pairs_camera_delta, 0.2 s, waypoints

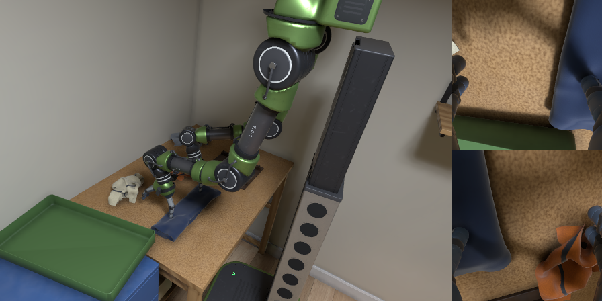R -177 140 1403, -33 73 59, -81 -55 22, 125, tips 0 -72 144, 12 70 147, -12 70 147. L -279 226 1248, -34 72 60, 80 56 -22, 121, tips 0 68 147, 12 -70 147, -12 -70 146. Base. Camera 939, 13 -84 -52

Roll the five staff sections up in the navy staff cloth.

R: position x=-6 y=+1 z=+5 rotation rx=+0.4 ry=-0.3 rz=+0.9 grip=-3 thumb thumb_x=+0 thumb_y=+4 thumb_z=+1 index index_x=+0 index_y=+0 index_z=+0 middle middle_x=+0 middle_y=+0 middle_z=+0 | L: position x=-3 y=-2 z=+1 rotation rx=+0.3 ry=-0.2 rz=+0.4 thumb thumb_x=+0 thumb_y=-1 thumb_z=+0 index index_x=+0 index_y=+0 index_z=+0 middle middle_x=+0 middle_y=-1 middle_z=+1 | base forward=+0 left=+0 turn_left=+0.0
